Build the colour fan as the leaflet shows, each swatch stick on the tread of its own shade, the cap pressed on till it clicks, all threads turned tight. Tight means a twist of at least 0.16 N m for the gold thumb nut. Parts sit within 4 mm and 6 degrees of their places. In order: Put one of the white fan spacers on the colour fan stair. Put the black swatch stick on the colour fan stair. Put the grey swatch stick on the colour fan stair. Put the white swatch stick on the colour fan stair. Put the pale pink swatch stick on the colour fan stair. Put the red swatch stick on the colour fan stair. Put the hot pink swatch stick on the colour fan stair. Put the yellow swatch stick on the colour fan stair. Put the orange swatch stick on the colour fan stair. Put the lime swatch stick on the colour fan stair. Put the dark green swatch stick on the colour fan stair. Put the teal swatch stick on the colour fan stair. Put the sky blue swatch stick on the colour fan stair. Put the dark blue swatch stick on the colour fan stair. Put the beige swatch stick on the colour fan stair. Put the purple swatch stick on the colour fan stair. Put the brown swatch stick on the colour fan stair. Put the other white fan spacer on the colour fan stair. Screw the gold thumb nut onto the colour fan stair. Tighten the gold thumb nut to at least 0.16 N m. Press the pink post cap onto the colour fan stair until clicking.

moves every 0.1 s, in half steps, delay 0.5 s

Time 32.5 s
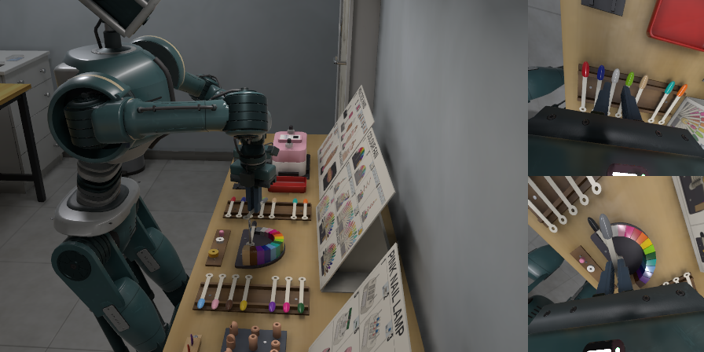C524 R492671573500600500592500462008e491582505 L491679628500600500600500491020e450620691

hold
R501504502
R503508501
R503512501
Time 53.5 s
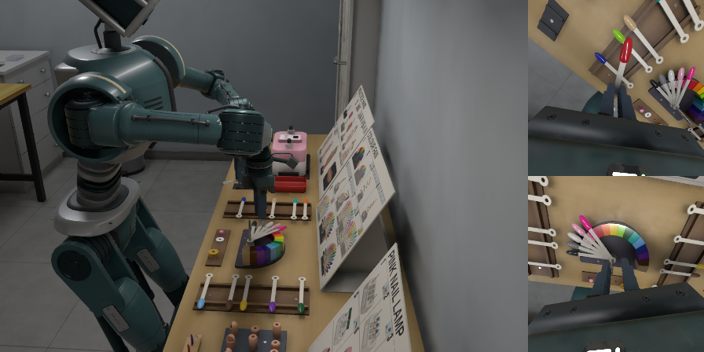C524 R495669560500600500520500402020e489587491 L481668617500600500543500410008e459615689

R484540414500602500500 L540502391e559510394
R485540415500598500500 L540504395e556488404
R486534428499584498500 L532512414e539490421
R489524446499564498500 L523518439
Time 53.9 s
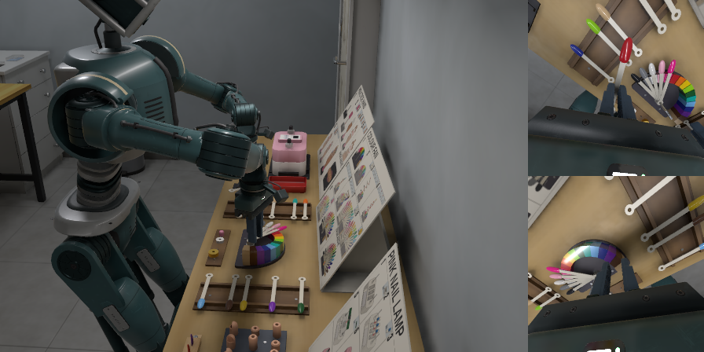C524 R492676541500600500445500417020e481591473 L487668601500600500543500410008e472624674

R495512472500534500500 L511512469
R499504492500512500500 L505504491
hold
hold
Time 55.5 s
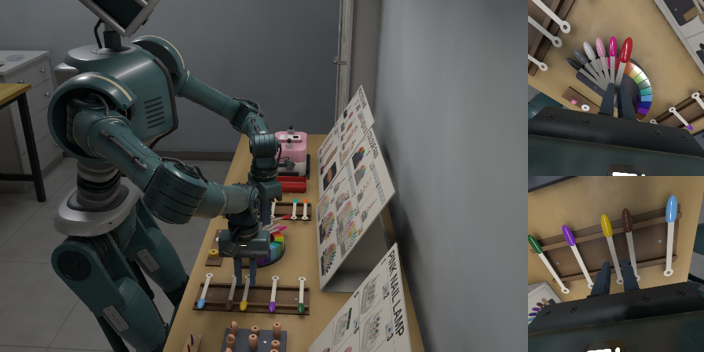C524 R487688515500600500400500509020e463599453 L499679569500600500543500410008e486629643

R500500500500498500480 L500500500500502500510
L500500500500500500509
R500500500500500500500
hold
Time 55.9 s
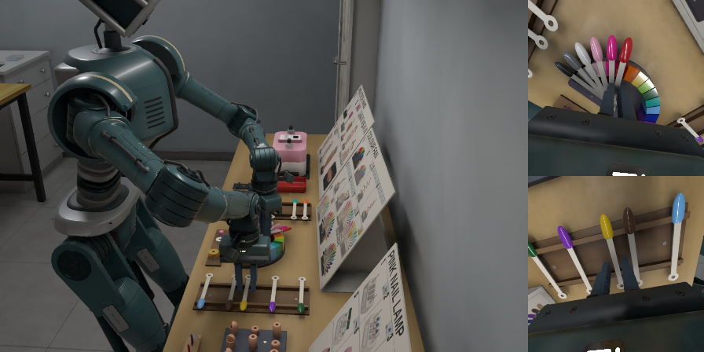C524 R487692515500600500400500509020e464601454 L499687570500600500543500410008e484632643

hold
hold
hold
hold
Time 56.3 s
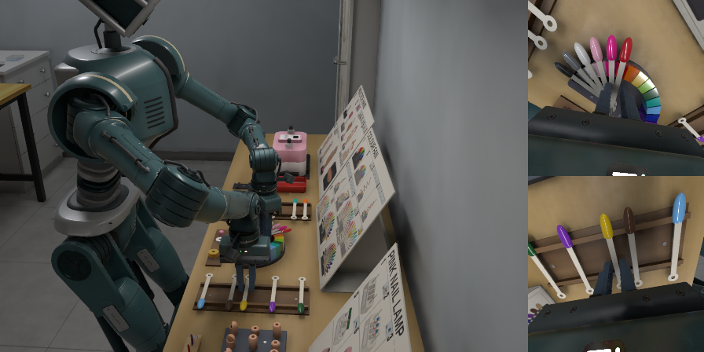C524 R487692515500600500400500508014e464601454 L499687569500600500543500410017e484632643

R500474500500492500500 L506476510500494500500
R500452500500478500500e500466494 L519458525500482500503
R500450500500450500500 L540470557500460500500
R498460501498422501500 L562496585500438500500e486486562
R498466501498410501500 L573508600500428500500
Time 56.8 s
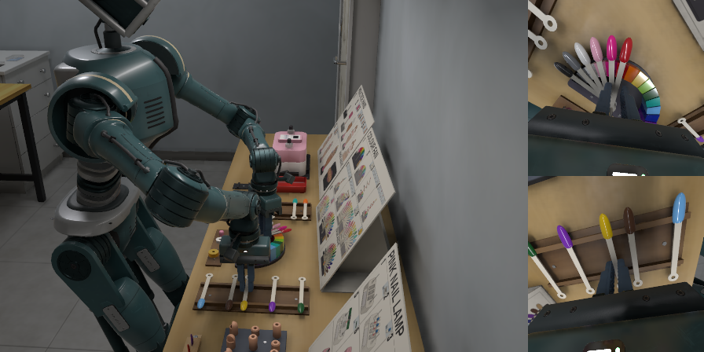C524 R487692515500600500400500508008e464601454 L499687570500600500543500410017e484632643

R498468501499408503500 L574508602500428500500
R498470501499408503500 L573512600500428500500
R500470500500406500500e502468499 L570516597500430500500
R500468500500406500500 L558518580500442500500
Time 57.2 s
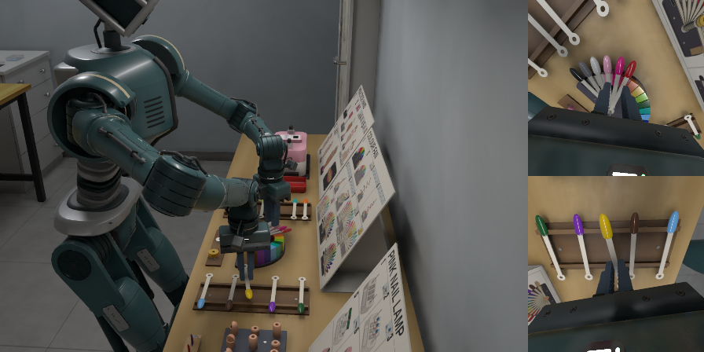C524 R487683515500600500402500481008e463595453 L506681578500600500562500421020e484630648

R498470501498410501500 L541520559502458499500
R497476499498426501500 L523514530501478497500
R500482500500444500500 L508504510
R500490500500470500500
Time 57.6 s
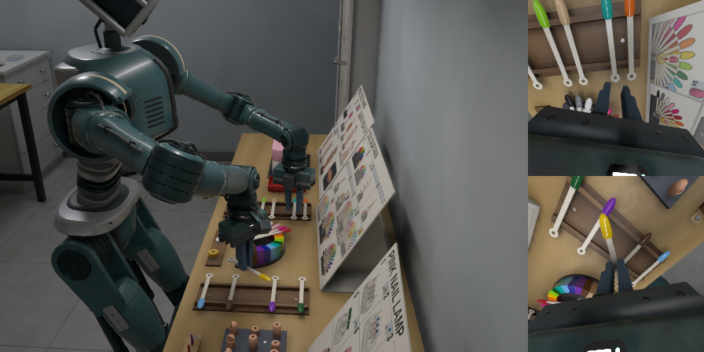C524 R487676515500600500437500422008e464589452 L522684600500600500594500466020e479628661

hold
hold
hold
L497514499
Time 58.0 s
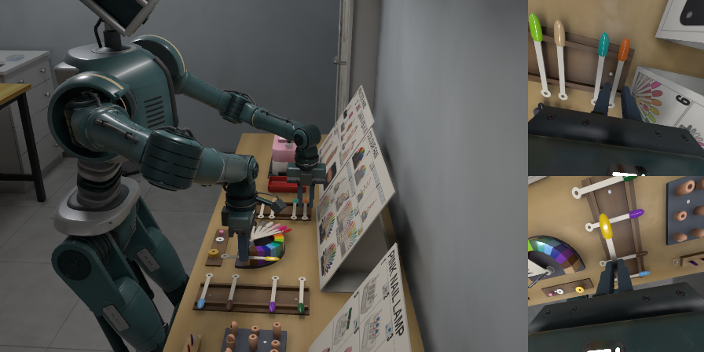C524 R487670515500600500493500400008e463583452 L530687611500600500600500492020e477628664

L497526497
L497522499
L497510499
hold
hold
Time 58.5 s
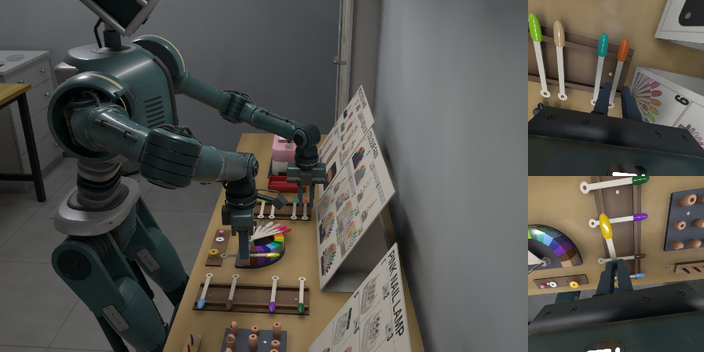C524 R487669515500600500502500400008e463582452 L530687611500600500600500491020e477628664

L500500500500500500480
hold
hold
hold
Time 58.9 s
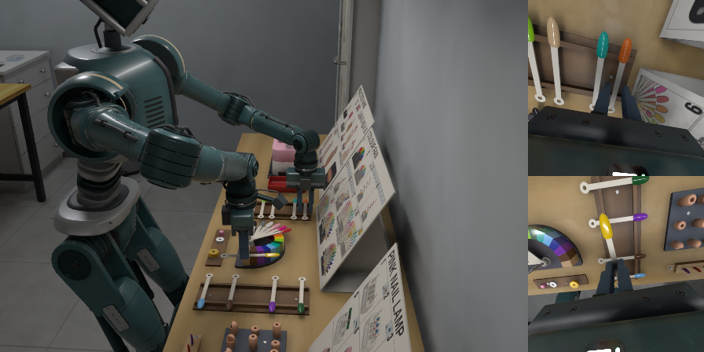C524 R487669515500600500501500400008e463582452 L529691611500600500600500491020e476629664

hold
hold
L494472490500508500500e509486505
L485444474500520500500
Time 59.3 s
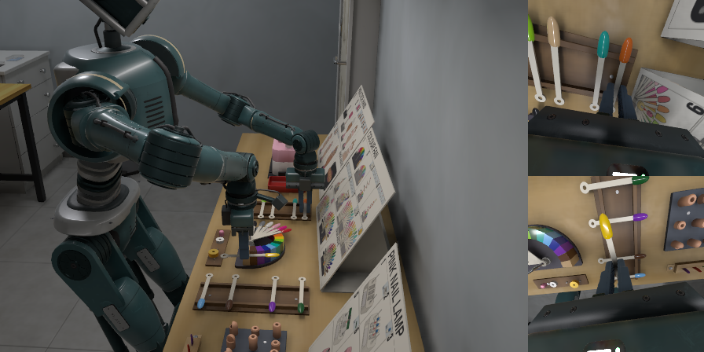C524 R487669515500600500501500400008e463582452 L529691610500600500600500491009e476629664

L462438444501546502500
L441448414501572502500
L433452398501584502500
L429454395501586502500
L429456395501586502500e537488437
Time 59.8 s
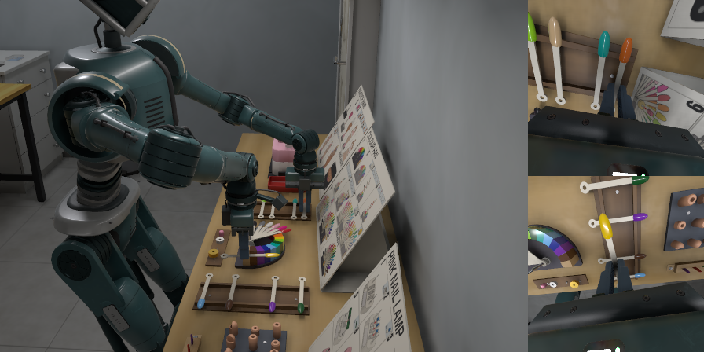C524 R487669515500600500501500400008e463583452 L528689610501600500599499489008e477628664

L431462399500584500500e537486431
L442486416500572500500e526496436
L457512436499554503500e513504447
L477514464499530503500
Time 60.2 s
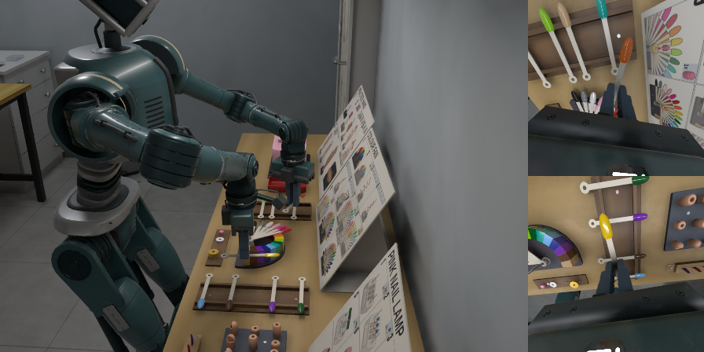C524 R487669515500600500501500400008e463583452 L517677593500600500583500444008e482626659

L493506488
hold
hold
L503502501
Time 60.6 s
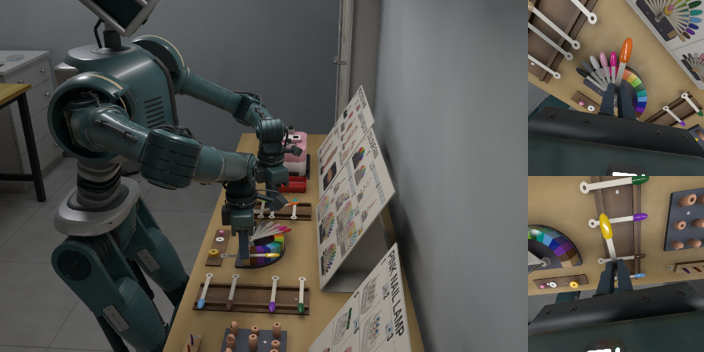C524 R487669515500600500501500400008e463583452 L503670572501600500535500406008e489624645

L502504499
L502508499
L502516499
L500532500
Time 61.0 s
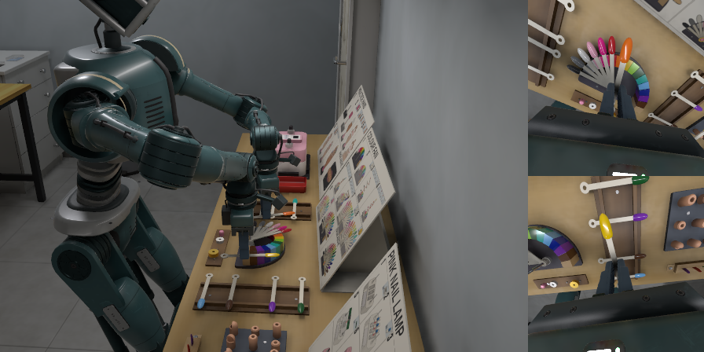C524 R487669515500600500501500400008e463583452 L500672567500600500523500403008e489625641

L500548500
L500554500
L500552500
L500534500
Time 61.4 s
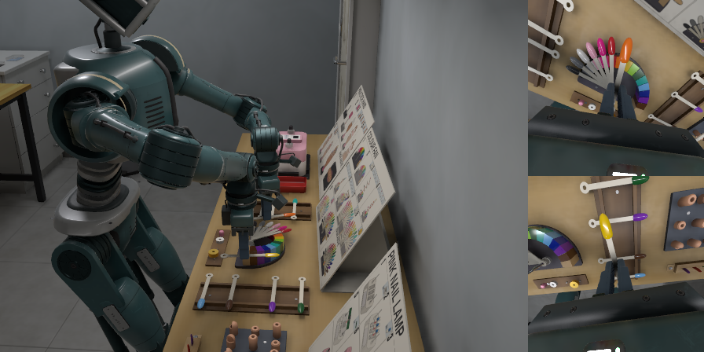C524 R487669515500600500501500400008e463583451 L500672567500600500523500403008e489625641

L498516501500500500510
L500504500499500498509
hold
hold
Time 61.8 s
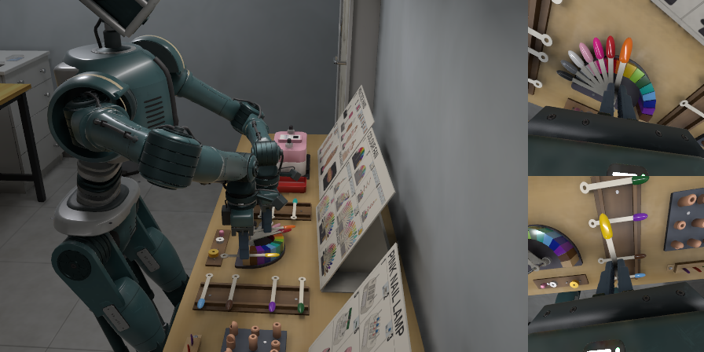C524 R487669515500600500501500400008e463583452 L500683567499600500523500403008e487629641

hold
hold
R506500526 L501476513500492500500
R514500557e551494546 L500456532500478500503
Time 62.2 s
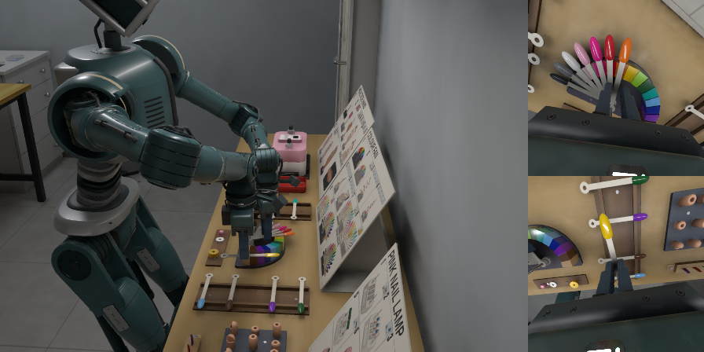C524 R487669515500600500501500400008e463583452 L500687567500600500523500403017e486631641

R522500586e569500569 L499466572500452500500
R527498603e573506585 L496488607501426502500e464498597
R528498612 L495498625501416502500e447494610
R529500614 L494498628500414500500e437486610
R528502612 L494500628500414500500
R528504605 L496500623500416500500
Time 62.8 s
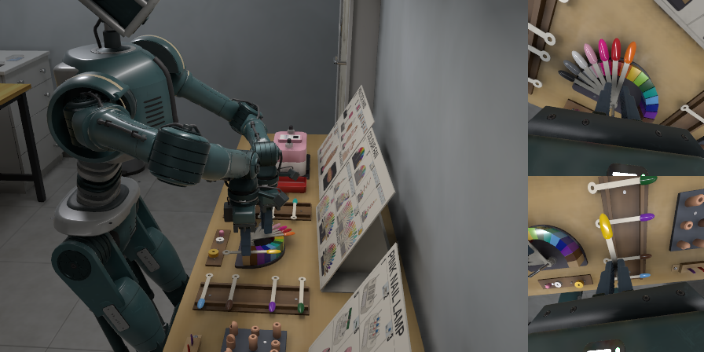C524 R488669521500600500501500400008e468582456 L500682570501600500530500405020e486629644

R522512586 L496500603500430500500
R515518563 L497498577500448500500
R509512533 L498498542500470500500
R504504509
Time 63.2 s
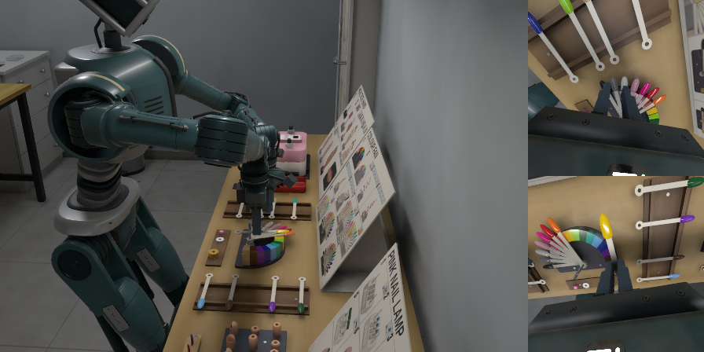C524 R494669544500600499501499400008e483584477 L499680596500600500579500438020e475628667

hold
hold
R500500500501498502500
hold
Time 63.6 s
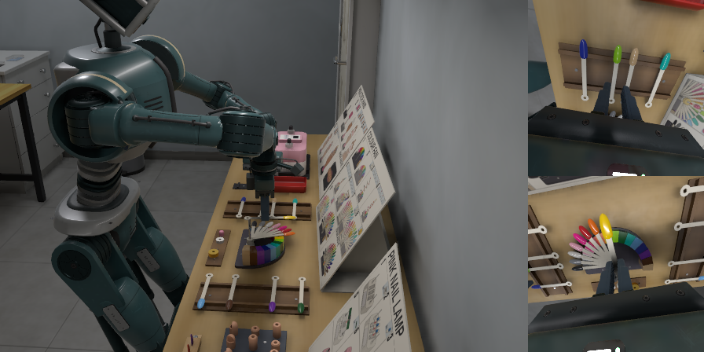C524 R499672563500600499501499400008e490588495 L498679618500600500599500487020e461622684

R502500499500500500500
R502504499
R502508499
R500512500
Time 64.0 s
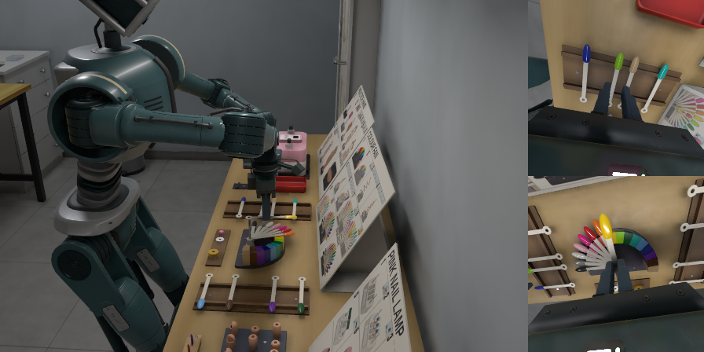C524 R500672565500600500501500400008e490589496 L498679620500600500600500491020e460621685

R500522500
R500538500
R500550500
R500554500
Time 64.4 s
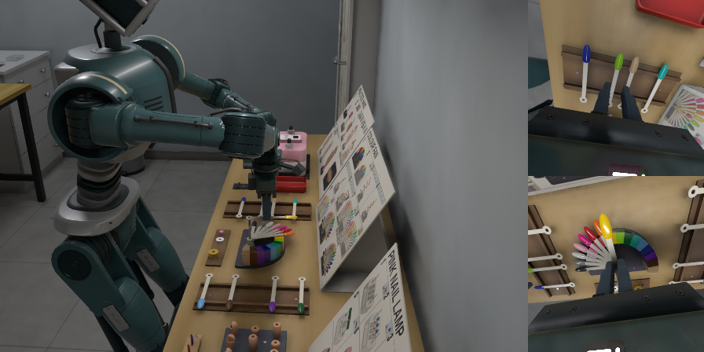C524 R500673565500600500502500400008e490589496 L498679620500600500600500491020e460621685

R499542498
R500522500
R502508499500500500510
R500504500500500500509
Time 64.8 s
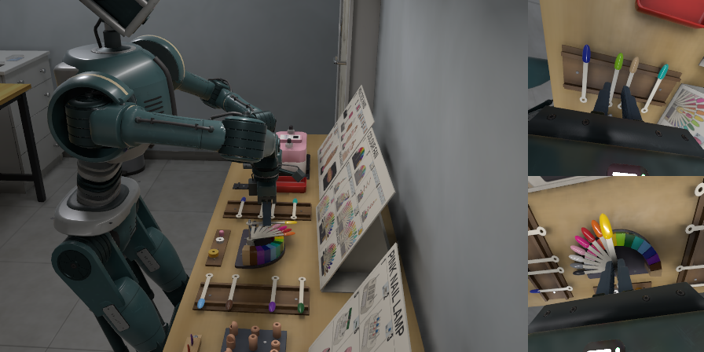C524 R500678565500600500502500400008e490592497 L498679620500600500600500491020e460621685

hold
hold
hold
hold
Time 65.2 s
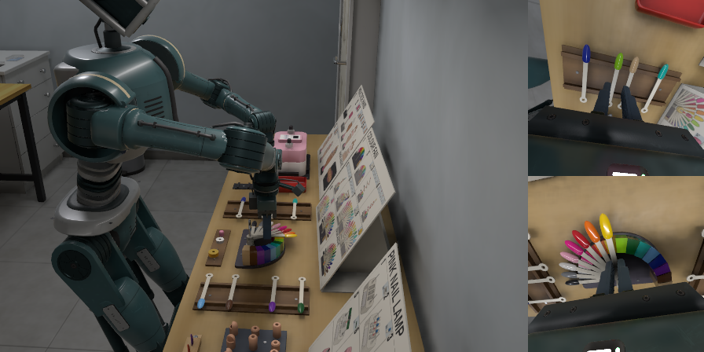C524 R500686565500600500502500400008e490598498 L498679620500600500600500491020e460621685

R503474492500508500500 L500516489
R509454479500520500503 L497530477
R521464446500548500500 L497534471
R530486414500576500500e481482428 L498532473
R537500399500590500500e476488424 L498520484
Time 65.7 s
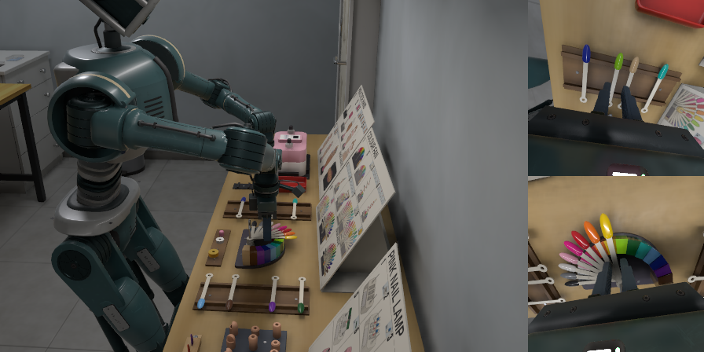C524 R500687565500600500502500400017e490598498 L498679620500600500600500491020e460622685

R539508398500594500500 L500506494
R537514399500596500500
R536520397500594500500 L500500500
R536522397500592500500
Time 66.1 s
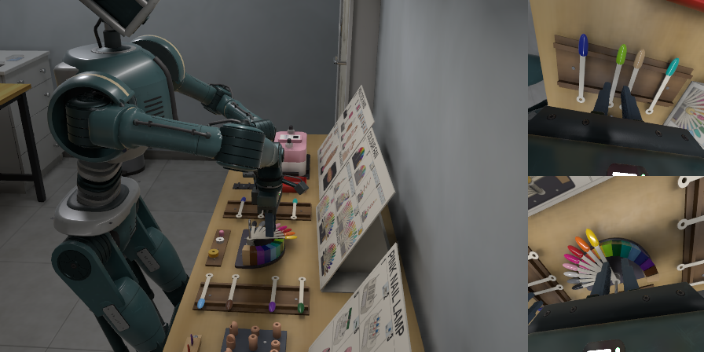C524 R503680556500600500476500403020e489594492 L498685615500600500600500491020e461625681

R536520401500590500500
R530522419500576500500
R522522442499554498500
R511514469499528498500
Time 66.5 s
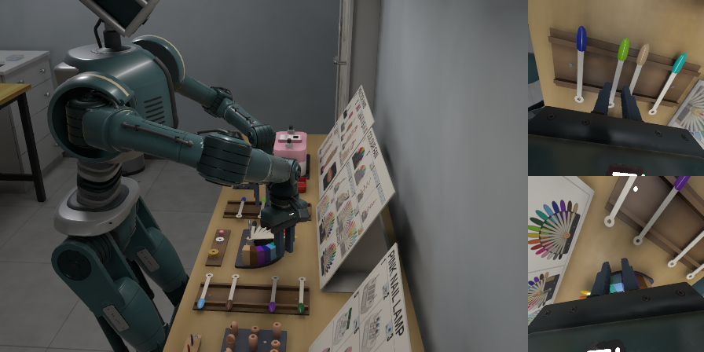C524 R511682534500600500418500443020e482593476 L498687614500600500600500491020e462627680

R503504490
R502500499500502500500
hold
hold
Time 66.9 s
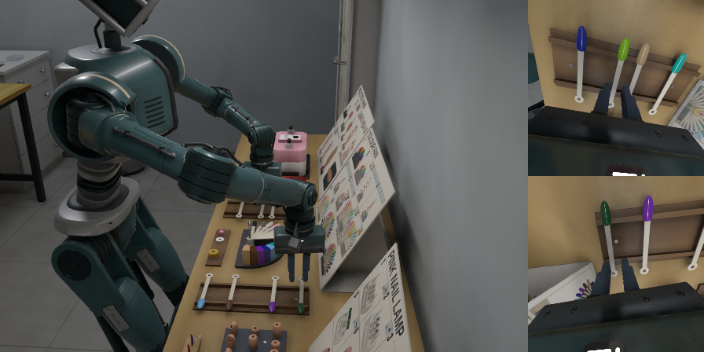C524 R518687515499600500400499501020e476596466 L498687614500600500600500491020e462627680

R498512501500498500500 L497512499
R500524500 L497524499
R500520500 L498522501
R500510500 L498510501
